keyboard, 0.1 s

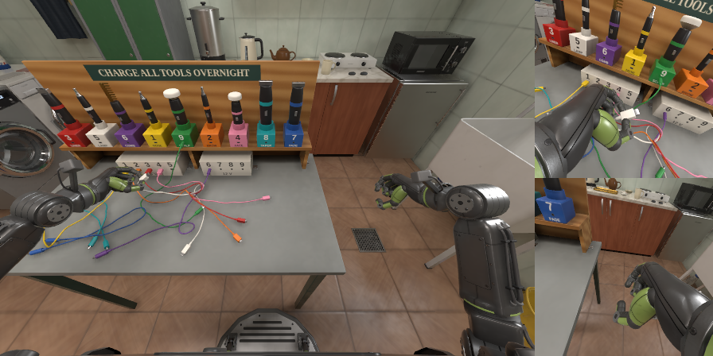R 338 442 346, -42 89 17, 28 -5 96, 17, tips 17 25 107, 17 69 107, 6 44 74, -10 40 66, -21 39 60. L -393 418 392, 63 63 47, 58 3 -81, 6, tips 19 -32 107, 19 -60 109, 6 -45 62, -10 -43 55, -22 -42 50. Base. Head 0 46. Camera 556, 0 72 70, 100 0 0

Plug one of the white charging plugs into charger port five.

L> a2 f1 k1 q4 j1 x6
